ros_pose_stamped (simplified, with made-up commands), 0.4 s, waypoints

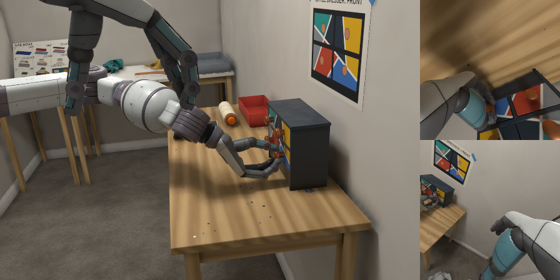R 686 -249 415, 0 0 -100, 100 0 0, 119, tips 21 -14 152, 30 130 154, 6 130 155. L 995 217 89, 100 0 1, -1 19 98, 15, tips 22 -41 153, 34 -76 154, 8 -77 154. Base. Camera 749 -716 536, 7 92 -38, 99 -10 -7
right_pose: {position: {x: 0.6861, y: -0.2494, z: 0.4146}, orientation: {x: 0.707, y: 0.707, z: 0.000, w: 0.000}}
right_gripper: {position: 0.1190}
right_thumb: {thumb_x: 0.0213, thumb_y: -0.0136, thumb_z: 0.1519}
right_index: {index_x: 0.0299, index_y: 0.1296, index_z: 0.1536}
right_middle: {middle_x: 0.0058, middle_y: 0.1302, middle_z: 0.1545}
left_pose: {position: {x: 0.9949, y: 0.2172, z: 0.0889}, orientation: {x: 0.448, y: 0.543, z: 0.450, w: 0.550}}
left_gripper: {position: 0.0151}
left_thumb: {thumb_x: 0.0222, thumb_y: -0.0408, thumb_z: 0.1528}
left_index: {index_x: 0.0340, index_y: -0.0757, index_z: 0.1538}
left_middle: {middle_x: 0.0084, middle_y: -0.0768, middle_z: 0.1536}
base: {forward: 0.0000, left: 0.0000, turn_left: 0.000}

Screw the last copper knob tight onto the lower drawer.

right_pose: {position: {x: 0.6869, y: -0.2496, z: 0.4146}, orientation: {x: 0.707, y: 0.707, z: -0.001, w: 0.000}}
right_thumb: {thumb_x: 0.0212, thumb_y: -0.0135, thumb_z: 0.1519}
left_pose: {position: {x: 0.9967, y: 0.2154, z: 0.0872}, orientation: {x: 0.628, y: 0.323, z: 0.632, w: 0.320}}
left_gripper: {position: 0.0005}
left_thumb: {thumb_x: 0.0234, thumb_y: -0.0627, thumb_z: 0.1449}
left_index: {index_x: 0.0320, index_y: -0.0657, index_z: 0.1508}
left_middle: {middle_x: 0.0084, middle_y: -0.0679, middle_z: 0.1496}
base: {forward: 0.0001, left: 0.0001, turn_left: 0.000}
